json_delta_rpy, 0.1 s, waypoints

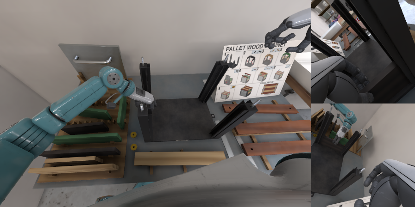R 398 -499 340, 0 0 -100, 64 76 0, 19, tips 17 23 106, 17 71 107, 6 44 74. L 449 -54 89, -1 -1 -100, 24 97 -1, 9, tips 15 -35 124, 24 -58 125, 7 -59 125. Base. Head -16 56. Camera 165 -19 554, 54 -15 -82, -27 -96 0

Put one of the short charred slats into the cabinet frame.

{"right": {"position": {"x": 0.0, "y": 0.0, "z": -0.1}, "thumb": {"thumb_x": -0.5, "thumb_y": 0.0, "thumb_z": 1.0}, "index": {"index_x": 0.0, "index_y": 0.2, "index_z": 0.4}, "middle": {"middle_x": 0.0, "middle_y": 0.0, "middle_z": -0.9}}, "left": {"position": {"x": -0.4, "y": -0.4, "z": -3.9}, "rotation": {"roll": 0.0, "pitch": -0.1, "yaw": 0.0}, "grip": 0.16, "thumb": {"thumb_x": -0.1, "thumb_y": 3.6, "thumb_z": 0.3}, "index": {"index_x": 0.3, "index_y": -3.2, "index_z": 0.0}, "middle": {"middle_x": -0.1, "middle_y": -3.1, "middle_z": 0.2}}, "head": {"pan": 1.1, "tilt": -0.1}}
